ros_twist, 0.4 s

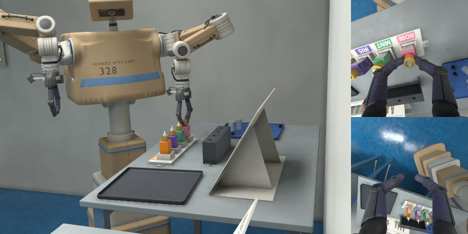R 269 -326 1071, 0 0 -100, -92 40 0, 23, tips 0 -20 146, 0 20 146. L 251 212 952, 0 0 -100, -51 86 0, 18, tips 0 18 146, 0 -17 146. Base. Camera 1822 -567 1357, -88 41 -21, 43 90 -5

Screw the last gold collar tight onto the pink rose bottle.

right_twist: {linear: {x: 0.000, y: 0.001, z: 0.000}, angular: {x: 0.00, y: 0.00, z: 0.00}}
right_gripper: {position: 0.023}
right_thumb: {thumb_x: 0.000, thumb_y: 0.000, thumb_z: 0.000}
right_index: {index_x: 0.000, index_y: 0.000, index_z: 0.000}
left_twist: {linear: {x: 0.000, y: 0.002, z: 0.000}, angular: {x: -0.01, y: 0.00, z: -2.03}}
left_gripper: {position: 0.004}
left_thumb: {thumb_x: 0.000, thumb_y: 0.000, thumb_z: 0.000}
left_index: {index_x: 0.000, index_y: 0.000, index_z: 0.000}
cmd_vel: {linear: {x: 0.000, y: 0.000}, angular: {z: 0.000}}
